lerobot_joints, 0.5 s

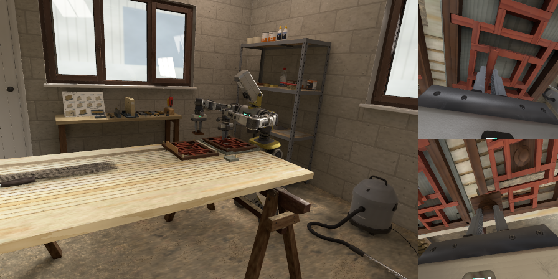R joints 98 8 -84 58 -87 101 -39, 540 -40 876, 0 0 -100, 100 0 0, 24. L joints 91 26 -84 115 -87 96 -1, 350 46 814, 0 0 -100, -100 1 0, 13. Torso joints 232. Base. Camera 1471 1654 1312, -50 -83 -25, -86 51 6
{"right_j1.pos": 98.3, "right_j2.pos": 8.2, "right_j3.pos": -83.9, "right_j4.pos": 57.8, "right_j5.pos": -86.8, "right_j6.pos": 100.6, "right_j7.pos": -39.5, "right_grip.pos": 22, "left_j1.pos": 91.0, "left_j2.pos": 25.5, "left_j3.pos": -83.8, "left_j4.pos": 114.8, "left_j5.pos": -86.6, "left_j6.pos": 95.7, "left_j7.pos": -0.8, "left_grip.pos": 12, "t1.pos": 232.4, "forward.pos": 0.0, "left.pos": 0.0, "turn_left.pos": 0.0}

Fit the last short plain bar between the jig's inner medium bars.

{"right_j1.pos": 98.3, "right_j2.pos": 8.2, "right_j3.pos": -83.9, "right_j4.pos": 57.9, "right_j5.pos": -86.8, "right_j6.pos": 100.6, "right_j7.pos": -39.5, "right_grip.pos": 0, "left_j1.pos": 89.3, "left_j2.pos": 25.8, "left_j3.pos": -85.1, "left_j4.pos": 115.2, "left_j5.pos": -88.8, "left_j6.pos": 94.3, "left_j7.pos": -1.0, "left_grip.pos": 0, "t1.pos": 232.5, "forward.pos": -0.1, "left.pos": 0.0, "turn_left.pos": 0.0}
